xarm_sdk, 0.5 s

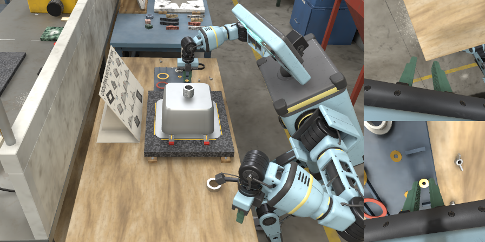R 485 -520 29, 0 0 -100, -100 0 0, 18. L 371 486 190, 0 0 -100, -53 -85 0, 31. Base. Camera 608 1119 1076, -5 -77 -63, -100 4 3
right.set_servo_cartesian([485.4, -520.3, 29.2, 179.9, -0.3, -89.9])
right.set_gripper_position(141)
left.set_servo_cartesian([371.2, 485.7, 190.0, -180.0, -0.2, -31.8])
left.set_gripper_position(239)
base.move(0.0, 0.0, 0.0)

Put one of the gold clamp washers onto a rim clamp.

right.set_servo_cartesian([462.6, -438.8, 74.4, 179.7, 1.2, -89.9])
right.set_gripper_position(0)
left.set_servo_cartesian([371.0, 485.6, 190.3, -180.0, -0.2, -31.8])
base.move(0.1, -0.1, 0.0)
